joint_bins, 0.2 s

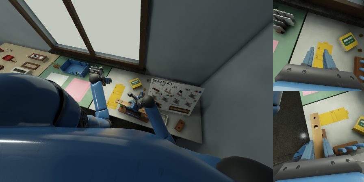R joints -45 0 121 22 -91 147, 326 146 208, 6 58 -81, 99 -11 0, 31. L joints 32 2 114 15 -85 156, 507 412 187, 57 5 -82, 9 -100 0, 33. Torso joints 739. Base. Camera 94 19 868, 48 14 -87, 29 -96 0

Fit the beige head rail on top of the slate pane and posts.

130 129 125 129 129 126 0 128 128 128 128 128 128 89 128 128 128 128
